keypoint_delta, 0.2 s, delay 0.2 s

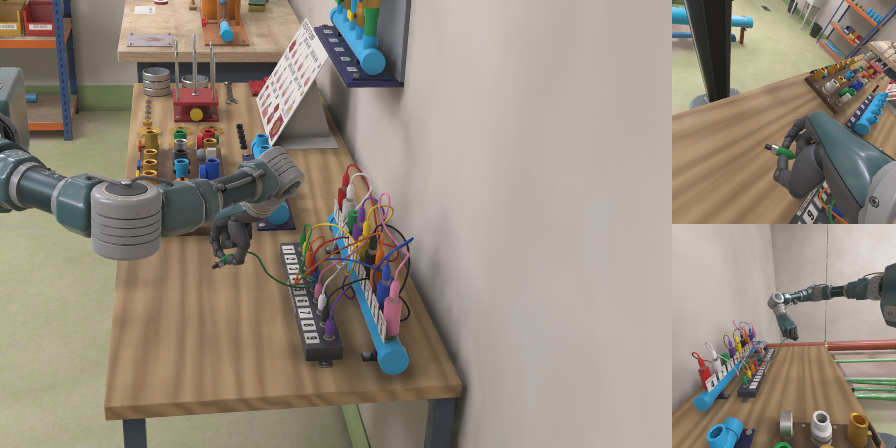R -157 791 1421, -7 98 -17, -61 9 79, 2, tips 17 34 106, 19 57 108, 6 45 62, -10 43 56, -22 42 51. Base. Camera 915, 2 44 90, 100 -5 0

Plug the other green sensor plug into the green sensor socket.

R524438530554500533563500528t502512493i502486492m500500500r500500500l501499501
